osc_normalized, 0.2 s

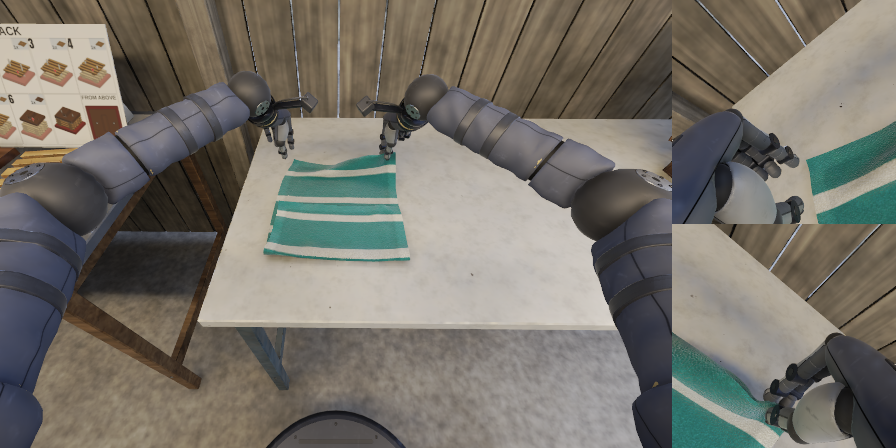R 726 -129 77, 6 4 -100, 100 5 6, 0, tips 16 37 126, 26 52 126, 6 53 127, -10 43 56, -22 41 51. L 738 124 79, 7 -3 -100, -100 5 -7, 27, tips 13 -25 123, 24 -67 129, 1 -68 127, -13 -69 123, -29 -70 110. Base. Head 0 49. Camera 128 0 485, 66 0 -75, 0 -100 0

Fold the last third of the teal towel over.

[0.023, 0.008, -0.051, 0.000, 0.012, 0.000, 1.00, 0.000, 0.000, 0.000, 0.000, 0.000, 0.000, 0.000, 0.000, 0.000, 0.000, 0.000, 0.000, 0.000, 0.000, 0.000, 0.039, 0.002, -0.039, 0.013, 0.016, 0.000, 0.00, 0.001, -0.006, 0.002, -0.013, 0.000, -0.005, -0.001, -0.001, -0.006, 0.000, 0.000, 0.000, 0.006, -0.016, -0.001, 0.000, 0.000, 0.000, 0.000, 0.000]
